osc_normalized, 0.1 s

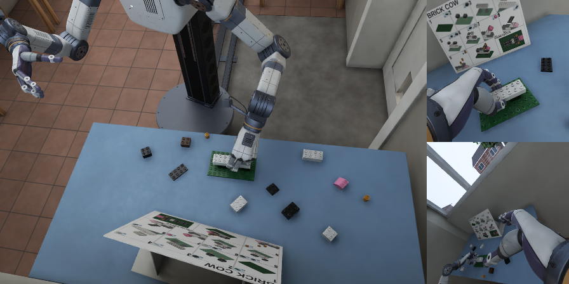R 536 -50 342, -19 96 -19, 98 19 -3, 96, tips 15 -12 123, 21 106 124, 4 106 125, -13 107 122, -28 104 102. L 423 486 45, 18 -27 -94, -95 -29 -10, 25, tips 15 -25 124, 23 -66 124, 6 -65 125, -10 -43 56, -22 -42 51. Base. Camera 838 742 1002, -40 -31 -86, -48 87 -9

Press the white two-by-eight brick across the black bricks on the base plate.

[0.000, 0.000, 0.000, 0.000, 0.000, 0.000, -1.00, 0.000, 0.000, 0.000, 0.000, 0.000, 0.000, 0.000, 0.000, 0.000, 0.000, 0.000, 0.000, 0.000, 0.000, 0.000, 0.000, 0.002, -0.003, 0.000, 0.000, 0.000, 0.78, 0.007, -0.002, -0.003, 0.000, 0.000, 0.000, 0.000, 0.000, 0.000, 0.000, 0.000, 0.000, 0.000, 0.000, 0.000, 0.000, 0.000, 0.000]
